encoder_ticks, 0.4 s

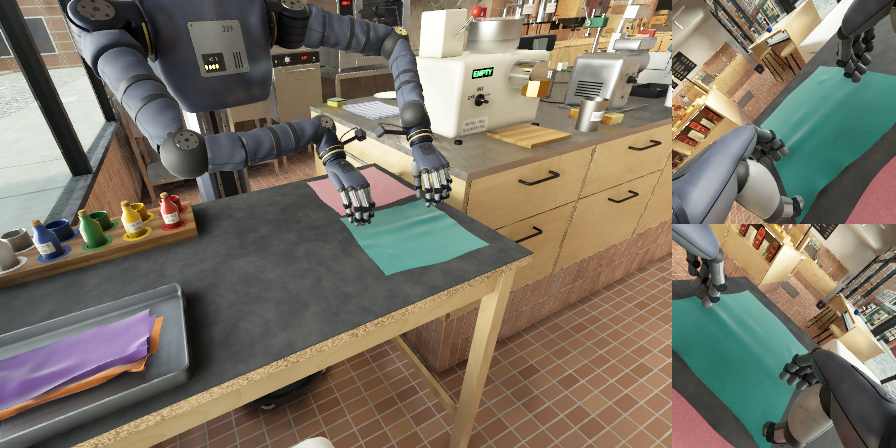R joints 49 -4 -90 86 5 -95 93, 463 126 30, 13 -4 -99, 99 -9 13, 57, tips 16 8 124, 21 80 125, 4 81 125, -13 81 122, -28 83 109. L joints 57 70 -92 103 41 -19 34, 512 311 31, 14 -4 -99, -88 45 -14, 55, tips 15 -10 124, 21 -80 125, 4 -81 125, -13 -81 122, -28 -83 110. Torso joints 788. Base. Camera 1002 -327 422, -70 50 -51, 61 79 -6
2610,2005,1019,3028,2105,972,3109,57,16,8,124,21,80,125,4,81,125,-13,81,122,-28,83,109,2691,2848,1006,3219,2514,1833,2438,55,15,-10,124,21,-80,125,4,-81,125,-13,-81,122,-28,-83,110,788,0,0,2048

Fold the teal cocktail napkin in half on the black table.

2627,2017,1043,3008,2129,996,3088,47,15,14,124,21,77,125,4,78,125,-13,80,122,-28,82,109,2773,2802,943,3172,2604,1823,2380,49,15,-16,124,21,-79,125,4,-80,125,-13,-80,122,-28,-82,110,789,0,0,2048
